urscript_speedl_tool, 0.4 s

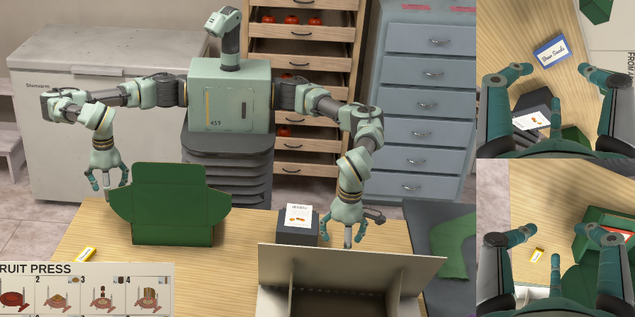R -365 1014 1503, 0 100 0, 94 0 -34, 67, tips 0 -41 146, 36 21 147, -36 21 147. L 301 1036 1295, -1 100 0, -4 0 -100, 79, tips 0 48 147, 41 -24 147, -41 -23 146. Base. Camera 1938, 1 51 86, 100 -2 0

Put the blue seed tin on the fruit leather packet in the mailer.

speedl(in_tool([0.000, 0.000, 0.000, 0.00, 0.00, 0.00]), a=5) # right
rq_move(135) # right
set_thumb([0.000, 0.000, 0.000]) # right
set_index([0.000, 0.000, 0.000]) # right
set_middle([0.000, 0.000, 0.000]) # right
speedl(in_tool([0.021, 0.013, 0.052, 0.00, 0.00, 0.00]), a=5) # left
rq_move(112) # left
set_thumb([0.000, 0.000, 0.000]) # left
set_index([0.000, 0.000, 0.000]) # left
set_middle([0.000, 0.000, 0.000]) # left
set_base([0.000, 0.000, 0.000])
